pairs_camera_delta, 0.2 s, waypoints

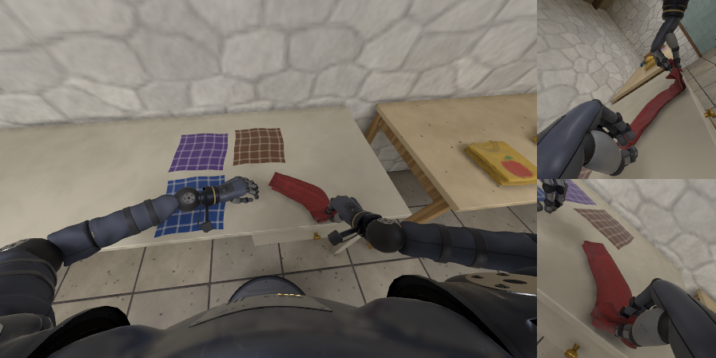R 215 125 615, -3 45 89, -21 -87 44, 3, tips 15 36 126, 22 54 127, 3 54 127, -13 47 121, -28 49 110. L -58 69 655, 48 31 82, -77 60 23, 8, tips 15 -35 124, 21 -58 125, 4 -58 125, -12 -59 122, -28 -61 109. Base. Head -5 55. Camera 1454, 0 -57 -82

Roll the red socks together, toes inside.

R: position x=+0 y=+3 z=+3 rotation rx=-13.2 ry=+2.3 rz=-1.8 grip=-3 thumb thumb_x=+2 thumb_y=+26 thumb_z=-9 index index_x=-2 index_y=-14 index_z=-5 middle middle_x=+2 middle_y=-9 middle_z=-4 ring ring_x=+0 ring_y=+0 ring_z=+0 little little_x=+0 little_y=+0 little_z=+0 | L: position x=+0 y=+0 z=+0 rotation rx=+0.0 ry=-0.3 rz=-0.4 thumb thumb_x=+0 thumb_y=+0 thumb_z=+0 middle middle_x=+0 middle_y=+0 middle_z=+0 little little_x=+0 little_y=+0 little_z=+0 | base forward=+0 left=+0 turn_left=+0.1 | head pan=+0.3 tilt=+0.0
